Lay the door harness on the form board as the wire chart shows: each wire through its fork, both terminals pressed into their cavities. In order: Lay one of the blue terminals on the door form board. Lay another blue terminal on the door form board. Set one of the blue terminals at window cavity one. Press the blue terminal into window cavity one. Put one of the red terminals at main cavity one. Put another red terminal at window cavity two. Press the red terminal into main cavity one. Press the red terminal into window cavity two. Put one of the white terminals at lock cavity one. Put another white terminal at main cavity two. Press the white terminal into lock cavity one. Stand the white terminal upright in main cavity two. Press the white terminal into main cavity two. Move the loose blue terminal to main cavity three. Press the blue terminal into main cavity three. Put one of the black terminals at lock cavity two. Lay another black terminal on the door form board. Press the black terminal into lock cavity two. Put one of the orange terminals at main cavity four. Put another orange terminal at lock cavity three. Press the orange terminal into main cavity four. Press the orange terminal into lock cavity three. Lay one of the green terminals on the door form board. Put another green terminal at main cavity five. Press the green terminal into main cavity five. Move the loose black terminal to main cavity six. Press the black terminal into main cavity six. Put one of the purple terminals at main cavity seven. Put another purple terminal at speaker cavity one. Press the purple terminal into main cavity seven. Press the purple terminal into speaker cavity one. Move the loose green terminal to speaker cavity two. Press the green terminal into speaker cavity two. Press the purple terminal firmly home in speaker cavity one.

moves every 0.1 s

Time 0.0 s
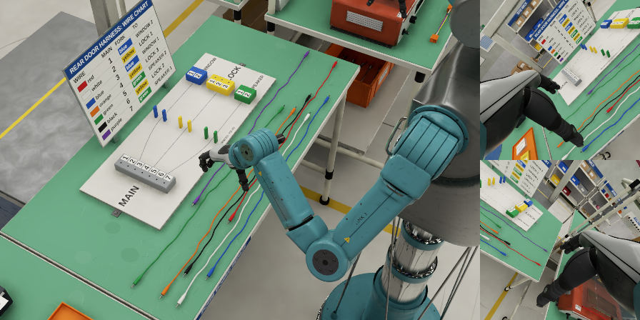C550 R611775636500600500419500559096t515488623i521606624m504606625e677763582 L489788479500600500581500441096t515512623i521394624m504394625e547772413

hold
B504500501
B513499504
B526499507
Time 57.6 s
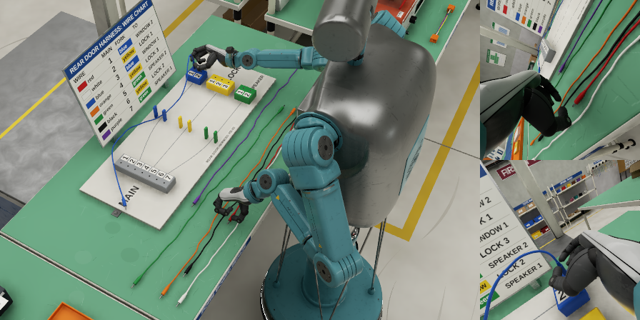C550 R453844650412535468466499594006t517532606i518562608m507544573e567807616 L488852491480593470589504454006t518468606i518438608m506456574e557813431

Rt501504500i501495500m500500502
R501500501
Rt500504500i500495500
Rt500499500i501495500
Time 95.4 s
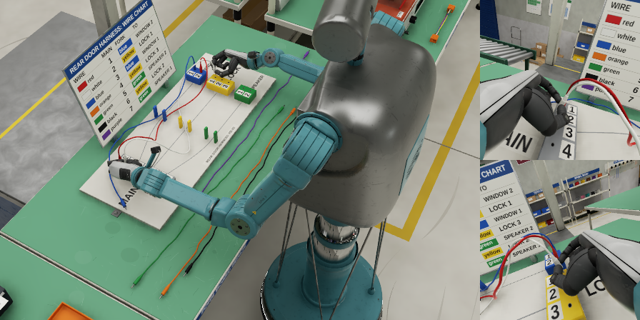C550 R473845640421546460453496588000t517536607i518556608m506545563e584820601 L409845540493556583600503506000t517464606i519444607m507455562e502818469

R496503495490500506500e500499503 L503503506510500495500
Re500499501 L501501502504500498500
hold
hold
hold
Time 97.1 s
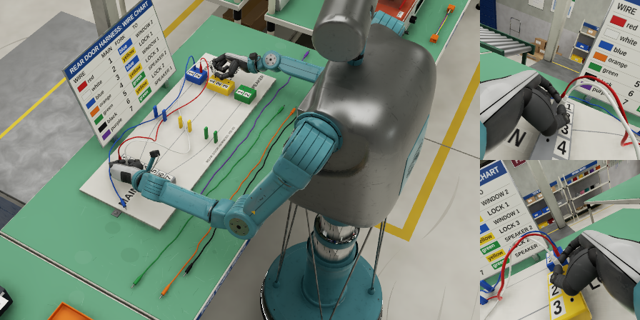C550 R473847639419540457453500588000t518536607i518556608m506545563e585820602 L410846541495549587600499506000t517464606i519444607m507455562e502818469

R501502500498500504500 L500503498511500502500
R501503500498500503500 L500503497508500501500
Rt501508495i502492495 L499503498t501493497i501507496m500500501
R500503500500500500500t501510495i502491495 Lt501491496i502508495
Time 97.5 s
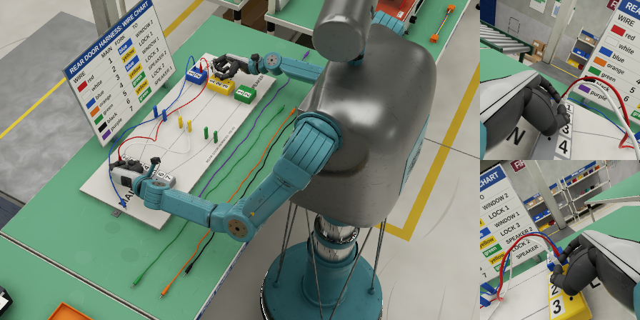C550 R473847639418536456453500588000t518536606i519556608m506545563e585820603 L410847540494541591600500506000t518464606i519444607m507455562e501817467

Rt501511494i502490494 L500502500t501490495i502509494
Rt501512493i502489493 Lt501489494i502511494
Rt501514492i502487492 Lt500487493i501512493
Rt501515491
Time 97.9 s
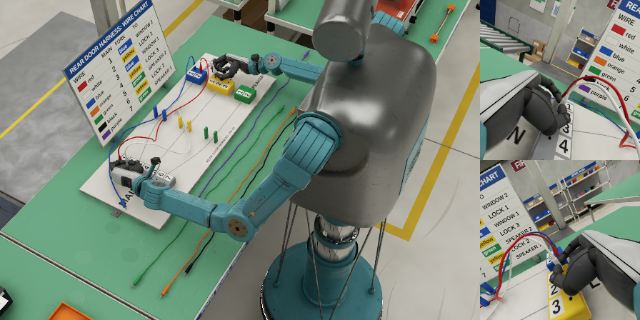C550 R473847640417536457453499588000t519536607i519556608m506545563e585820603 L410847540494541591600500506000t519464606i522445607m507455563e501817467

hold
hold
R500501500
hold
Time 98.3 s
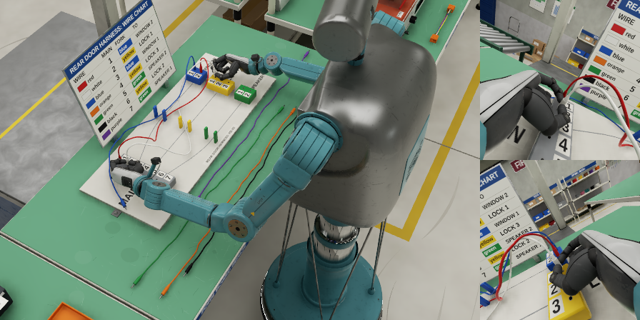C550 R473847639418536456453499588000t519536607i519556608m506545563e585820603 L410847540494541591600500506000t518464606i523445607m507455563e501817467

hold
hold
Lt501486492
hold
hold
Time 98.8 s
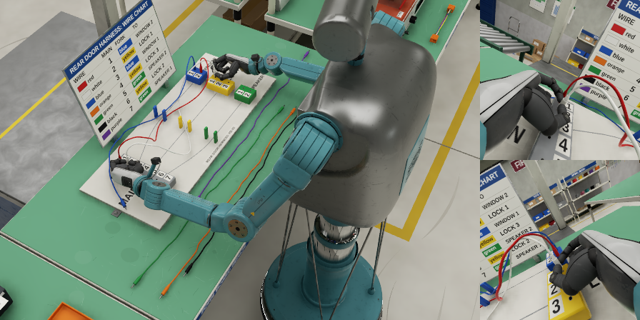C550 R473847640418536456453499588000t519536607i519556608m506545563e585820603 L410847540494541591600500506000t518464606i523445607m507455563e501817467

hold
R500501500499500501500
R500502500499500502500
R500503500
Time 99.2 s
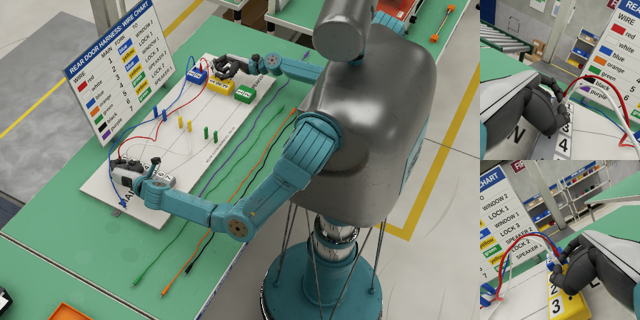C550 R473847640417535456453499588000t519536607i519556608m506545563e585820603 L410847540494541591600500506000t518464606i523445607m507455563e501817467

R500504500
R500505499500500500500
R500504499
hold
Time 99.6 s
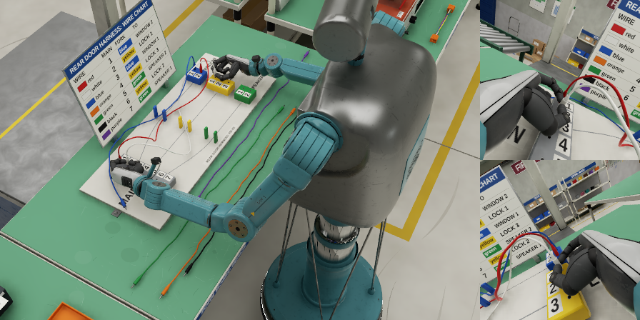C550 R473848640417534456453499588000t519536607i519556608m506545563e585820602 L410847540494541591600500506000t518464606i523445607m507455563e501817467

Lt502486492i498511492
hold
Rt500519487i503483488 L499502499t503482489i500515489
R500503499t501520486i504482487 L499504499t503481488i501516488
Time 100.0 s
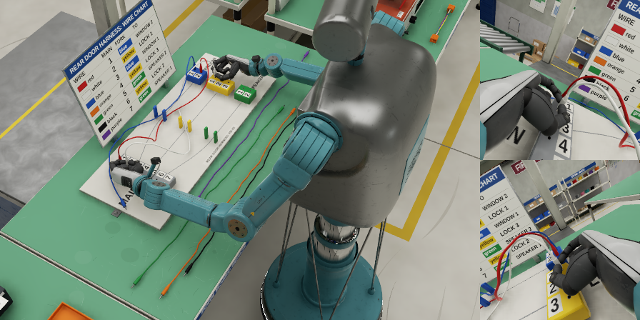C550 R473848640417534456453499588000t519536607i519556608m506545563e585820602 L410847540494541591600500506000t518464606i520444608m507455563e501817467

R500504499t501521486i504481487 L499506499i502517488
R500505499 L500507499500500500500
R500505499t500511494i502490494 L502505500t500490495i501509495
R500504499t500500499i501500500 L503503501t498500500i500500501
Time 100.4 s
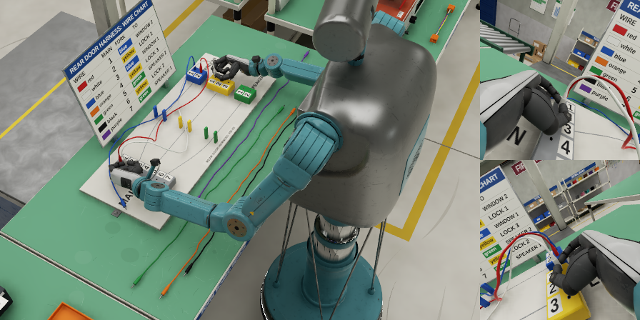C550 R473848640417534456453499588000t519536607i519556608m506545563e584820602 L409848540493540591600501507000t521464606i519444608m507455563e501817467

R500502499t500499500i500501500 L503502501t498501500i500499500
R500500499t499498500i499502500 L502501501t498502500i500498500
R499493499t499497500i499503500e504499505 L500494502502500500500t499503500i500498499
R497485499t500496501i500503500 L500487503506500501500t500504501i500497500
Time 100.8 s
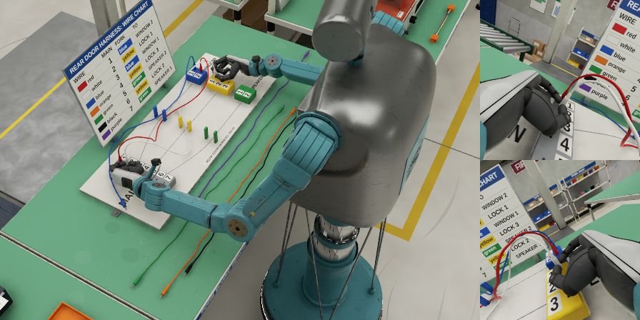C550 R473848639417534456453499588002t519534607i518558608m506545563e585820603 L410847540494540592600500507002t519466606i519442608m507455563e501817467

R498484500t500498500i500503500 L500486503507500501500t500503500
R499491500i500503500m500499505 Li500497500m500501502
Rt499500499m500499506 Lt499500500m500501505
Rm500500506 Lm500502507
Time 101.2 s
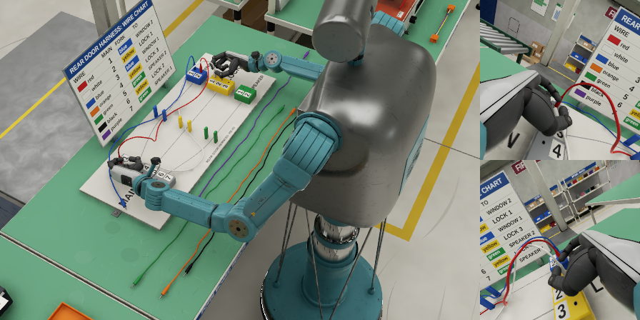C550 R473844639417534456453499588006t519532607i519561608m506544567e586819604 L410844541493534594600501507006t519468606i519439608m507456565e502818467

Ri499500500m500500506 Lm500501507
Rm500500505 Lt499500500i499500500m499500506
Rm500500502
Rm500500502
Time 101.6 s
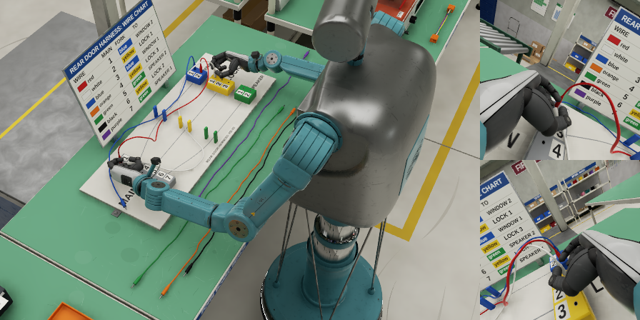C550 R472844639417534456453499588006t518532606i518562608m506544572e586819604 L410844541493534594600501507005t518468607i518439608m506457573e502818467

Rm500500502
Rt500505500i501495500 Lm500500501
R500501500
Ri501495500
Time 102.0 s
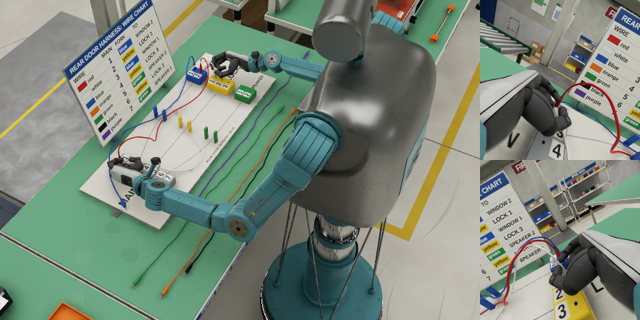C550 R472844639417534456453499588001t518535606i519558608m506544574e586819604 L410844541493534594600501507006t518468607i518438608m506457574e502818467

Rt499497500i500495500
R500501500i500495500
R500503500t500504497i501495496m500500499
R500505499t501513494i502491493m500500497
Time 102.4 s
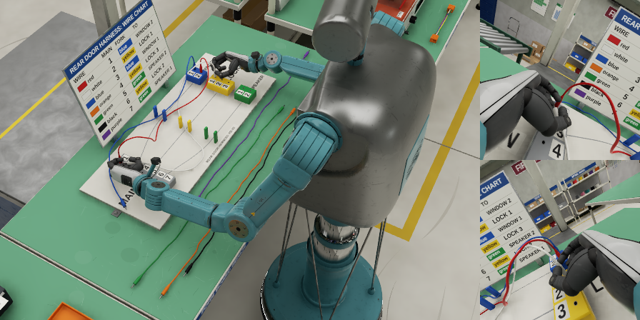C550 R472844639417534456453499588000t518534606i519554608m506544574e586819604 L410844541493534594600501507006t518468607i518438608m506457574e502818467

R500507498t502519490i503487490
R500509498t502518489i503484489m500500497
R501511498t502519489i504482488m500500497
R501511498t502518490m500500497
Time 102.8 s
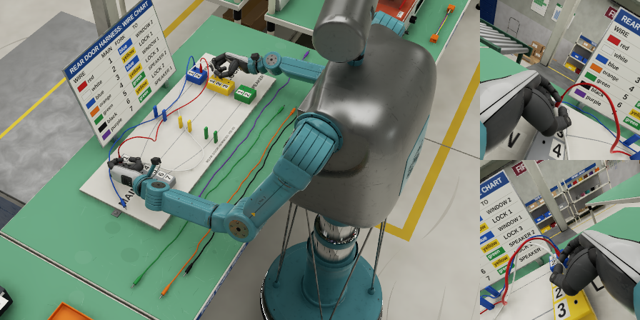C550 R472845639416533457453498588000t519537605i520555607m506544570e585819604 L410843541493534594600501507006t518468607i518438608m506457574e502818467

R501511498m500500497
hold
Rm500500497
hold
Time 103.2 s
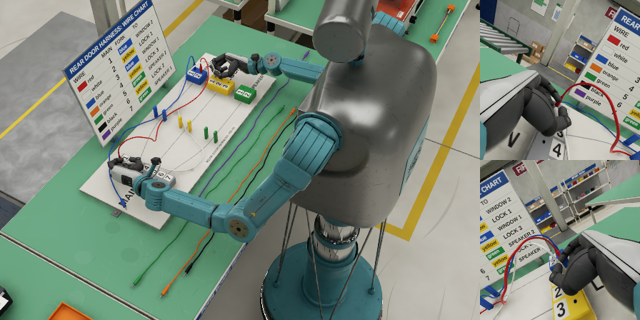C550 R472845639416533457454498589000t520537605i519555607m506544567e585819604 L410843541493534594600501507006t518468607i518438608m506457574e502818467

Rm500500497
hold
R501507498t500509496i502490495m500500499
R501503499t499500500i500499500m500500501
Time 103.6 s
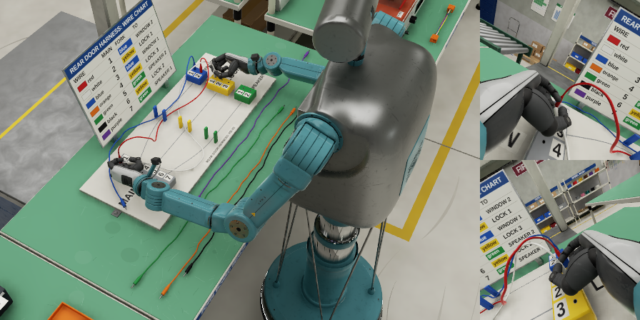C550 R472845639416534457454498589000t520537605i519555607m506544564e585819604 L410843541493534594600501507006t518468607i518438608m506457574e502818467

R501500499t500499500i500501500
R500499499t500499500i500501500
R500497499t500498501i500502500m500500501
R500496500t500497500i500502499
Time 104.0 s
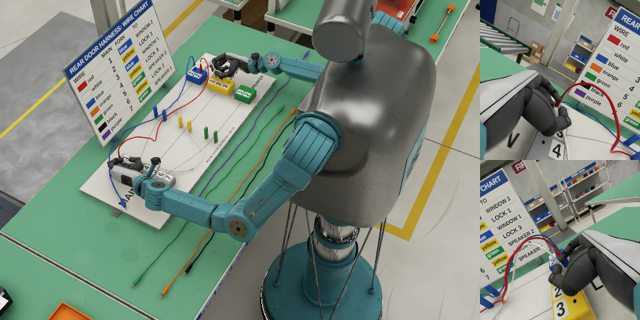C550 R472845639417534456453499588001t520535605i519557608m506544565e586819604 L410844541493534594600501507006t518468607i518438608m506457574e502818467

Rt500497500i500503499
Rt499499500i499504500m500500502
R500499500m500500505
Rt498501501m500500506
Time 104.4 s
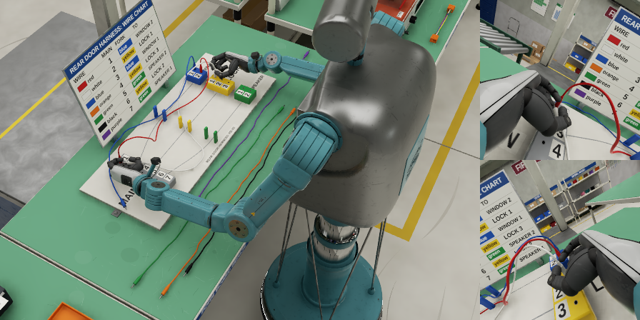C550 R472844639417534456453499588005t519532606i518561607m506544568e586819604 L410844541493534594600501507006t518468607i518438608m506457574e502818467

Rm500500505
Rt498502500i500497500m500500504
R501501501t499505500i500495500
R501502502i501495500
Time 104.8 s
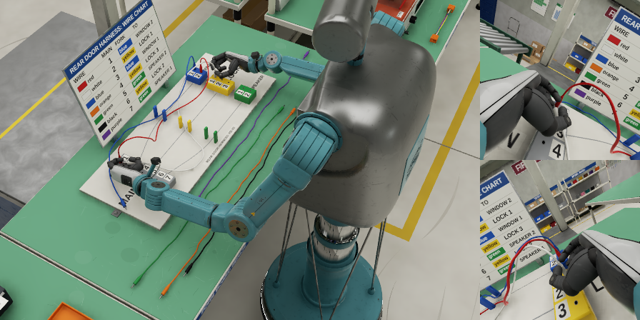C550 R472844639417534456453499588002t517534606i518559608m506543574e586819604 L410844541493534594600501507006t518468607i518438608m506457574e502818467

Ri500495500
Rt500497500i501495500
R500502500t500500498i500497498
R500504499t501509494i502491494m500500498
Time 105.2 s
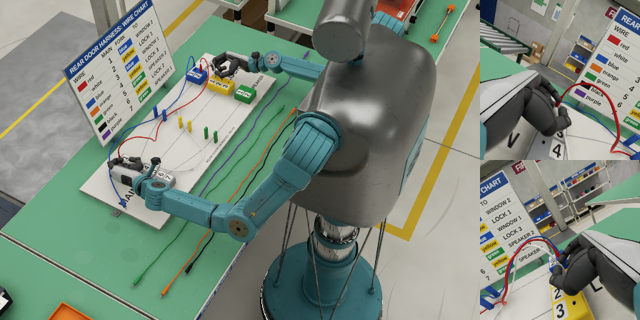C550 R473844640417534456453499588000t518534606i519555608m506543574e586819604 L410844541493534594600501507006t518468607i518438608m506457574e502818467

R500505498t502518490i503486490m500500497
R500507497t502519489i504484489m500500497
R500509497t502519489i504483488m500500497
R500511498t501518490m500500497
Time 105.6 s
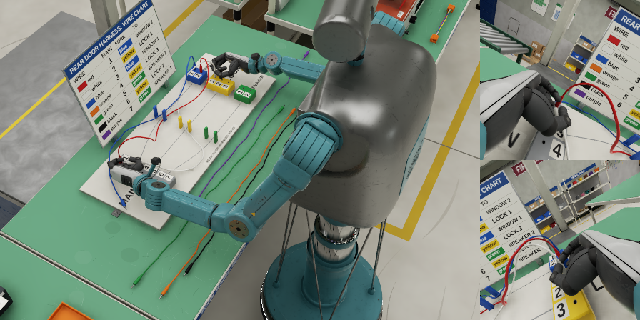C550 R472845639416534457454498589000t519537605i519555607m507544570e586819604 L410843541493534594600501507006t518468607i518438608m506457574e502818467

R501511498m500500497
Rm500500497
hold
Ri504482488m500500497
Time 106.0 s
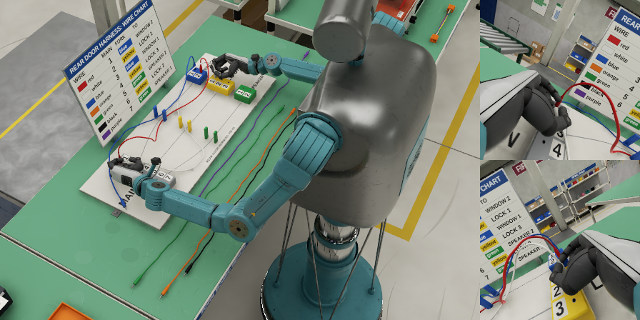C550 R472846639416534457453498588000t520538605i519554607m507544567e585819604 L410844541493534594600501507006t518468607i518438608m506457574e502818467

hold
Rt500509495i502490494m500500499
R501505499t500500499i500499500m500500502
R500503499t500499500i500501500m500500502
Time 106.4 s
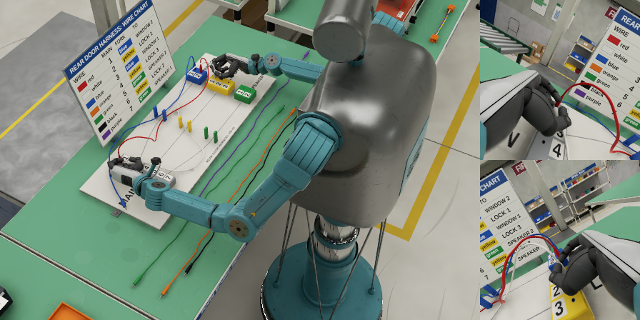C550 R472846639417534457453499589000t520536605i519555608m507544566e586819604 L410844541493534594600501507006t518468607i518438608m506457574e502818467

R499501499t499499500i499502500
R503497500502499497500t499499500i499502500 L500497496497502502500t500502500i500498500
R510492504506497494500t499498501i499503499 L500493489493506507500
R517490506509496492500t499496500i499503499 L500490484490508511500i500498500
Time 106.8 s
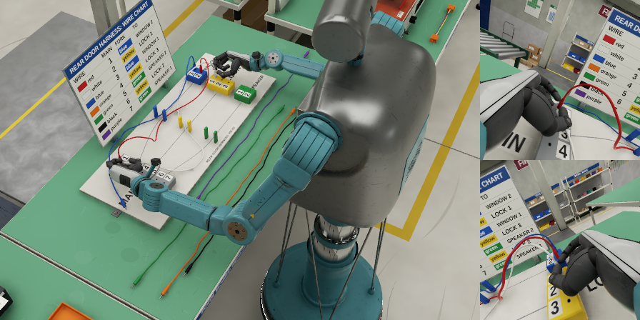C550 R475844640420541457451497587002t519534606i518558607m507544567e588819605 L410842538496540592600508501008t518470607i518437608m506457574e501817464

R520490505510497492500t499498500i499504500m500500502 L501491484490509513500
R521492502509497492500m500499503e521498504 L501493487492509514500
R522494499509497492500t499500501i500502501m500500506 L501496489494509515500
R523495498509497493500 L501497490494508516500
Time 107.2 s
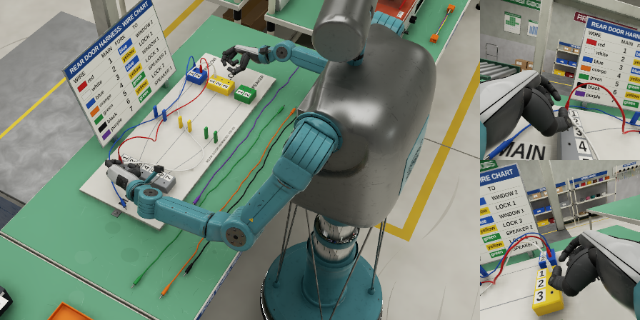C550 R485842641427556460447491584005t518532606i518562608m507543571e596818607 L411840533498550587595528487009t518470607i518436608m506457574e500816459

R523496497509497494500 L501498491495508516500
R523496497509497494500m500500502 L501499492495508516500
R524497496509497493500 L501499493495508516500
R524497496509497493500 L502499492495509516500
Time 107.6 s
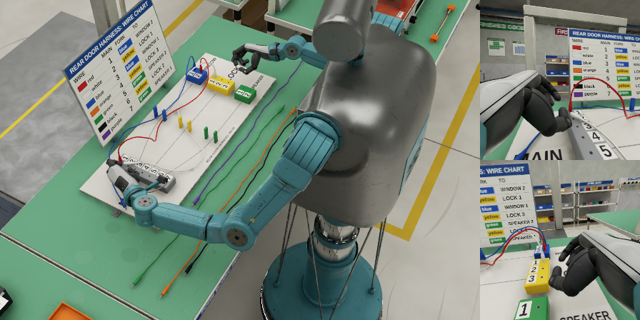C550 R495841640435568466442485580006t518532606i518562608m507543574e605818607 L411839529495556583584547473009t518470607i518436608m506457574e500816459

R524497496509497493500 L502499492495509516500
R523497495508497494500 L501499492495508517500
R523497496508497494500 L501499492495508517500
R523497496509497493500 L502500492495508516500
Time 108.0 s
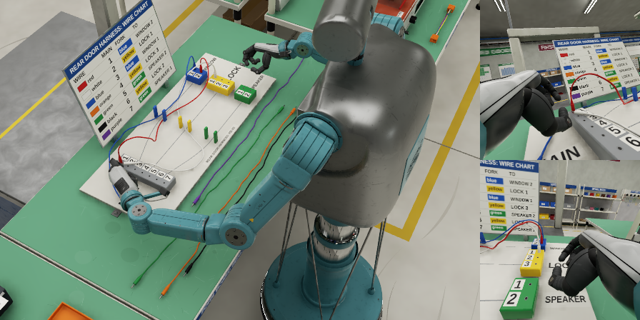C550 R505840639443577473438480576006t518532606i518562608m507543574e614816607 L412839525491560580566563460009t518470607i518436608m506457574e498815460

R524498496509497493500 L501499492495508516500
R524497496509497494500 L501499492495509516500
R523498496509497493500 L501499492495508516500
R523499495509497492500 L502500493493507515500
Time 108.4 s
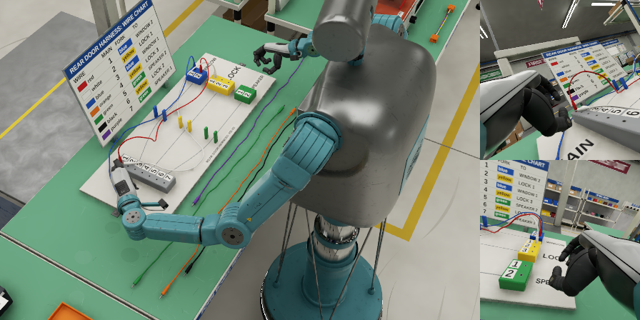C550 R516839638452586482432477570006t518532606i518562608m507543574e623812606 L412839522485563576545573448009t518470607i518436608m506457574e495813459

R524501495509497492500 L501500496491507513500
R524502495509497492500 L501499498489506511500
R524504495509497490500 L500500500487504510500
R523506495509497489500 L500501502485503509500
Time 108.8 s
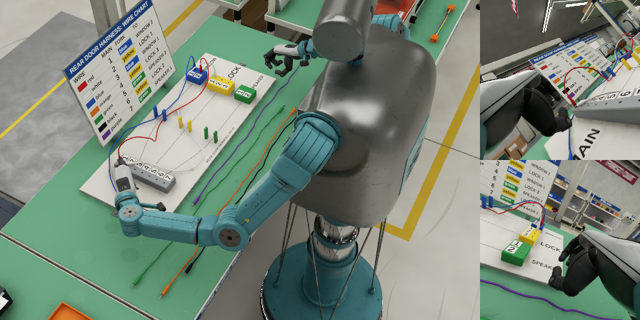C550 R526841636464593492427477564006t518532606i518562608m507543574e631809605 L412839521480573566529568433009t518470607i518436608m506457574e494812457

R523508495509496489500 L500501504484502508500
R524509494509496488500 L500501505483501507500
R524509494510497488500 L500502505482500507500
R524509494510497488500 L499502505482500507500
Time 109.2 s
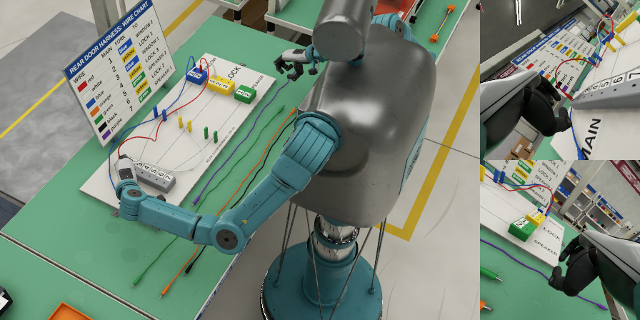C550 R537844634480598505420481557006t518532606i518562608m507543574e637805604 L412840522472585546522552417009t518470607i518436608m506457574e493810453

R524510494510497488500 L500502506483501506500
R524510494510497488500 L500502506483501506500e491491494
R524509494509497489500 L500502506482501507500
R524509494509496489500 L500502505482501507500
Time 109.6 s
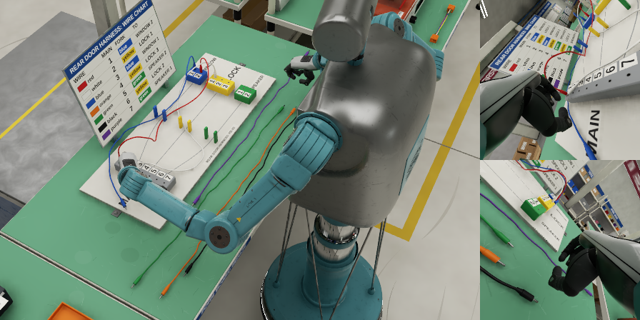C550 R548848632495598518415487551006t518532606i518562608m507543574e642803600 L411842524464591523516530406009t518470607i518436608m506457574e490807451

R524510494510496488500 L500502505483501507500
R523510494510497488500 L500503505483501507500
R523510494510497488500 L500503506482501507500
R519508495508497491500 L500502505486500505500
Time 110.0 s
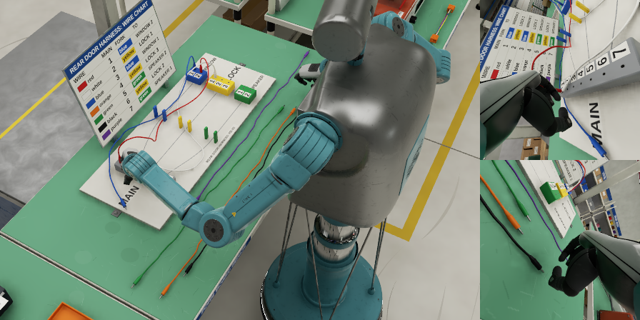C550 R558852630510594532411494545006t518532606i518562608m507543574e647800596 L411843525456590501513507401009t518470607i518436608m506457574e487805453

R510504498504499495500 L500501502493500503500
hold
L500500500
hold
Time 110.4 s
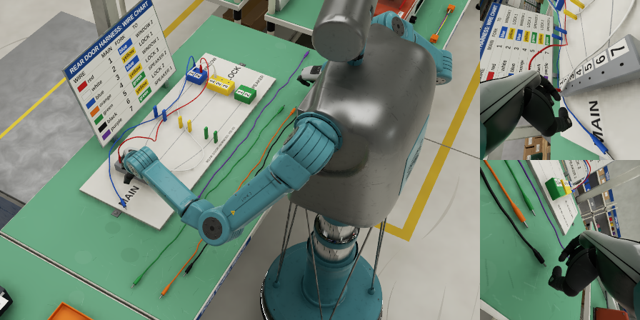C550 R560853630513593534410496544006t518532606i518562608m507543574e648800595 L411843525454589498513504401009t518470607i518436608m506457574e486805455

L500500502
L498504511500501500500
L497508522500503500500
L497509526500503500500
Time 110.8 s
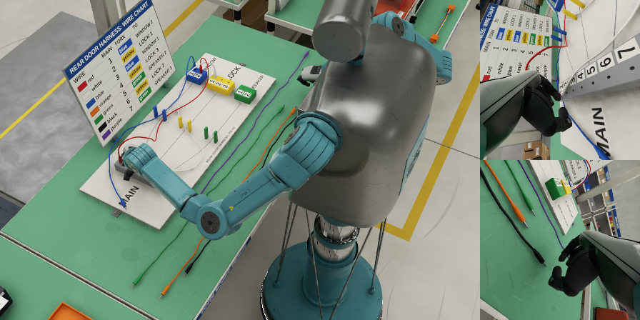C550 R560853630513593534410496544006t518532606i518562608m507543574e648800595 L410845531454589499511504401009t518470607i518436608m506457574e485805459

R500500500 L498508525500502500500
L498506521500502500500
L498506517
L498506512
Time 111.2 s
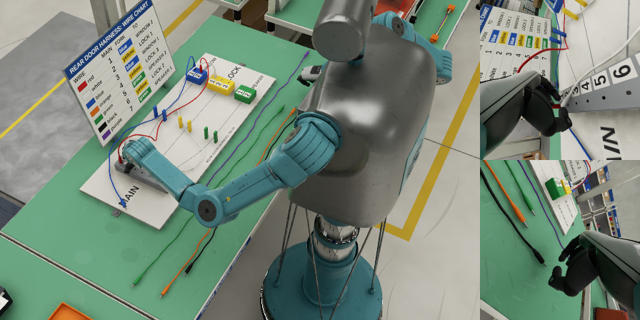C550 R560853630513593534410496544006t518532606i518562608m507543574e648800595 L409848539455589500509504400009t518470607i518436608m506457574e483804467

L500506508
L500506504
L500507502t500497500i500503500
L500506500t500495500i500505500
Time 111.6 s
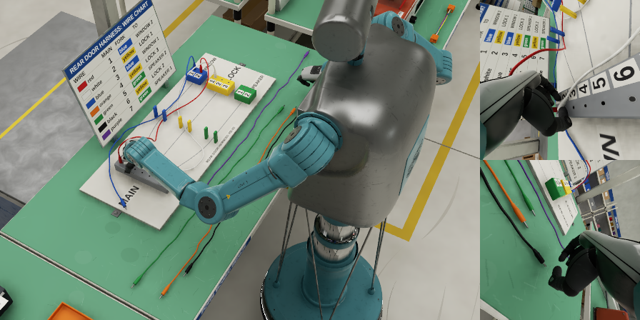C550 R560853630513593534410496544006t518532606i518562608m507543574e648800595 L409850541454589500509504400007t517469606i518437608m506457574e483804470

L500504500i500505500
Lt501501500i501505500
Li501505500
Li501505500
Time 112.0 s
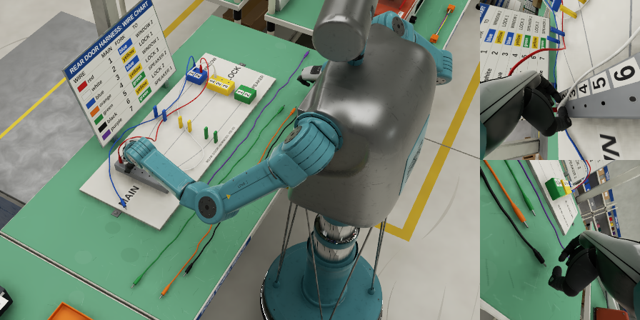C550 R560853630513593534410496544006t518532606i518562608m507543574e648800595 L409850541454589500509505400004t518469606i519443608m506457574e483804470

Lt500501500i500505500
Li500505500
Lt500498500i500501500
Lt501493498i501504498m500500498
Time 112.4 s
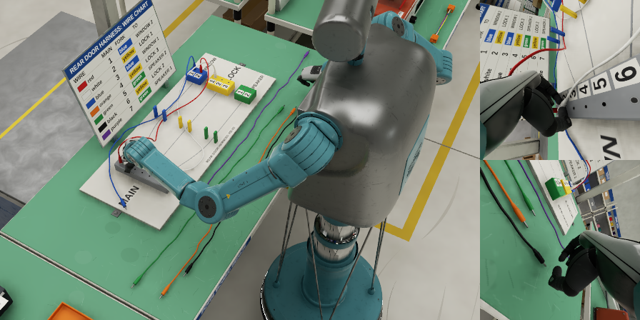C550 R560853630513593534410496544006t518532606i518562608m507543574e648800595 L409850541454589500509505400002t517468606i519447607m506457574e483804470

Lt501489496i501507495m500500497
Lt501490495i502509494m500500497
Lt501490495i502511494m500500497
Li502511494m500500497
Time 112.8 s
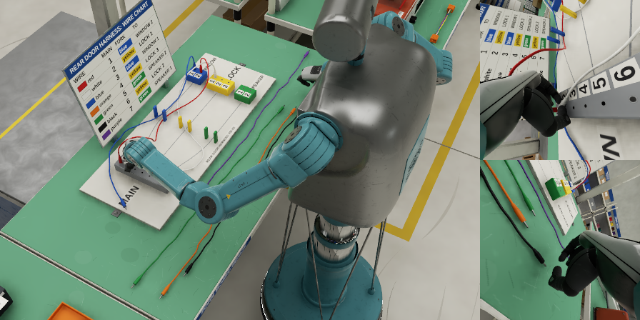C550 R560853630513593534410496544006t518532606i518562608m507543574e648800595 L409850541454589500509505400000t518466606i520446608m506457570e483804470

Lm500500497
hold
L502504498m500500497
L504499495500498499500
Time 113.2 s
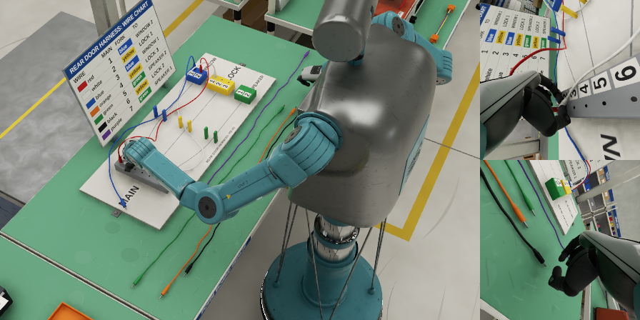C550 R560853630513593534410496544006t518532606i518562608m507543574e648800595 L409850541454589500509505401000t518466606i521446608m506457567e483804470

L505495492502496498500m500500497
L503492490504492497500
L501492490506489496500t501494497i499508495m500499498
L500494491507487495500t501497498i498506496m500499498
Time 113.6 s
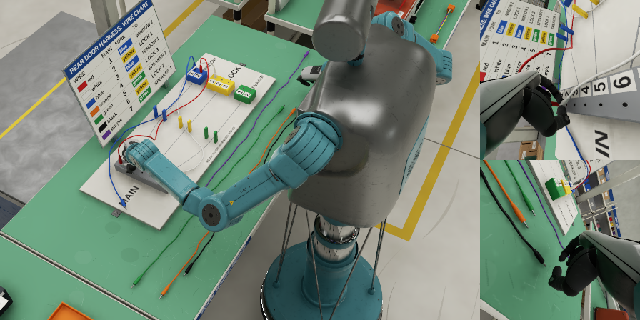C550 R560853630513593534410496544006t518532606i518562608m507543574e648800595 L410847537459591501522511403000t517466607i519446609m506456564e486806466

L499495491508485494500i500506496
L499495492508484494500t501494497m500499499
L500496492508484494500
L499497492509484494500
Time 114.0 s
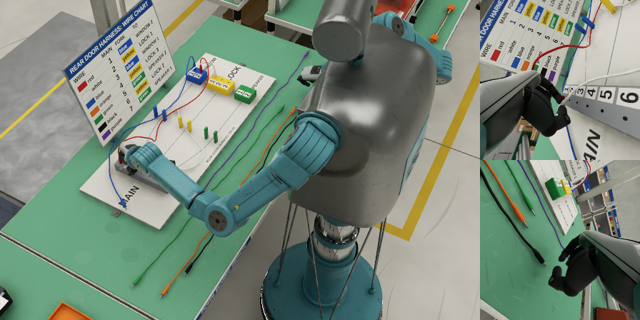C550 R560853630513593534410496544006t518532606i518562608m507543574e648800595 L410845534467594503545519412000t518466607i520446608m506455562e489809465

L499497493509483494500
L499498494508483494500
L499498494508484494500
L499498495509484494500
